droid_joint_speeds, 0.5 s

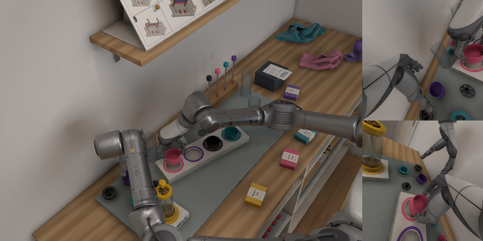R joints 70 15 -44 85 52 -80 19, 709 112 100, 0 -1 -100, 65 76 -1, 35, tips 13 15 134, 17 83 135, 7 49 68, -11 47 60. L joints 73 53 -53 77 86 -65 -3, 804 257 134, 0 -1 -100, -77 64 -1, 104, tips 9 10 133, 25 -112 135, 7 -113 135, -11 -113 131. Torso joints 647. Base. Camera 92 701 1084, 50 -52 -69, -76 -64 -6

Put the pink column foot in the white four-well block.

[-0.04, -0.03, -0.03, -0.05, -0.02, 0.06, -0.04, 0.81, 0.000, 0.000, 0.000, 0.000, 0.000, 0.000, 0.000, 0.000, 0.000, 0.000, 0.000, 0.000, 0.00, 0.00, 0.00, 0.00, 0.00, 0.00, 0.00, 0.00, 0.000, 0.000, 0.000, 0.000, 0.000, 0.000, 0.000, 0.000, 0.000, 0.000, 0.000, 0.000, 0.000, 0.000, 0.000, 0.000]
